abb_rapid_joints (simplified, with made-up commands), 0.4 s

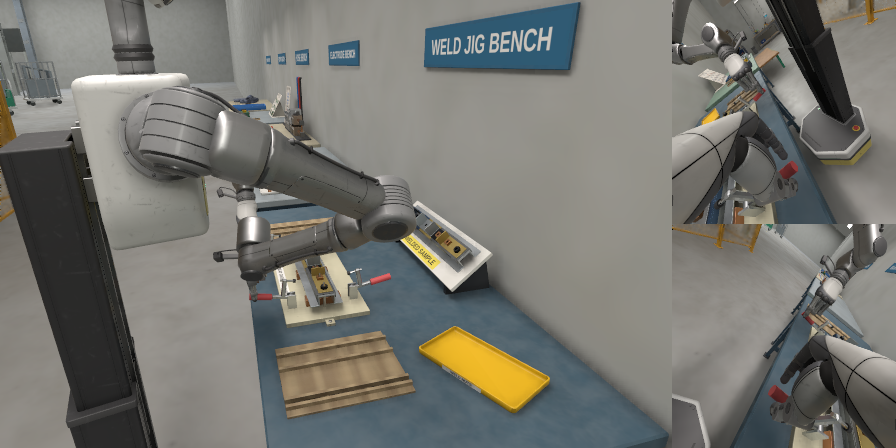R joints 67 11 -121 121 2 -57 82, 245 147 72, 0 0 -100, 21 98 0, 18, tips 15 27 134, 17 74 135, 7 47 80, -11 43 71. L joints 3 88 -41 111 118 -53 -101, 312 474 71, 0 0 -100, 20 98 0, 18, tips 15 -27 134, 17 -74 135, 7 -47 80, -11 -43 72. Torso joints 914. Base. Camera 24 -867 649, 40 85 -36, 90 -43 -3
T_ROB_R: MoveAbsJ [66.9,11.0,-121.4,120.8,1.6,-56.7,81.9], v10, fine, tool0;
T_ROB_R: g_MoveTo 17.7;
T_ROB_R: Set_thumb [14.7,26.8,133.9];
T_ROB_R: Set_index [16.5,74.1,135.1];
T_ROB_R: Set_middle [6.9,47.2,80.3];
T_ROB_R: Set_ring [-10.6,43.3,71.0];
T_ROB_L: MoveAbsJ [2.6,87.9,-41.3,110.9,117.6,-53.2,-101.4], v10, fine, tool0;
T_ROB_L: g_MoveTo 17.6;
T_ROB_L: Set_thumb [14.7,-26.8,133.9];
T_ROB_L: Set_index [16.5,-74.0,135.0];
T_ROB_L: Set_middle [6.7,-47.1,80.4];
T_ROB_L: Set_ring [-10.7,-43.4,71.8];
Set_torso [914.0];
Set_base [0.0,0.0,0.0];

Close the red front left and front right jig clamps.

T_ROB_R: MoveAbsJ [62.6,11.5,-121.6,116.7,-0.4,-53.8,79.5], v80, fine, tool0;
T_ROB_R: g_MoveTo 17.1;
T_ROB_R: Set_thumb [14.6,27.0,133.9];
T_ROB_R: Set_index [16.4,74.3,135.1];
T_ROB_R: Set_middle [6.9,47.4,79.7];
T_ROB_R: Set_ring [-10.6,43.4,70.5];
T_ROB_L: MoveAbsJ [2.7,84.3,-42.6,108.0,115.0,-53.1,-101.9], v80, fine, tool0;
T_ROB_L: g_MoveTo 17.4;
T_ROB_L: Set_thumb [14.8,-26.6,133.9];
T_ROB_L: Set_index [16.2,-74.4,135.0];
T_ROB_L: Set_middle [7.3,-47.2,80.2];
T_ROB_L: Set_ring [-10.7,-43.5,71.8];
Set_base [0.0,-0.2,0.0];
